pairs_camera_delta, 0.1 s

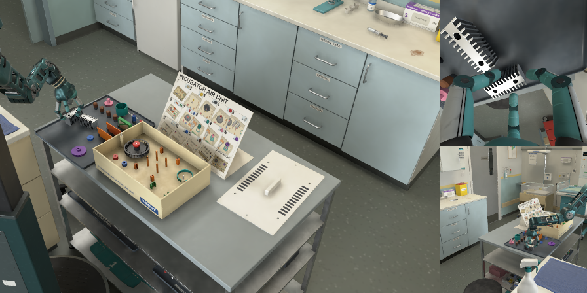R -681 -150 2073, -4 76 65, -100 -5 0, 53, tips 0 -35 153, 30 17 152, -31 18 152. Base. Camera 1308, 4 -76 -65

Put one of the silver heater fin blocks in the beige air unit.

position x=+0 y=+6 z=+7 rotation rx=+0.1 ry=+0.0 rz=+0.0 grip=-7 thumb thumb_x=+0 thumb_y=+5 thumb_z=+0 index index_x=-4 index_y=-3 index_z=+0 middle middle_x=+4 middle_y=-2 middle_z=+0 | base forward=+0 left=+0 turn_left=+0.0
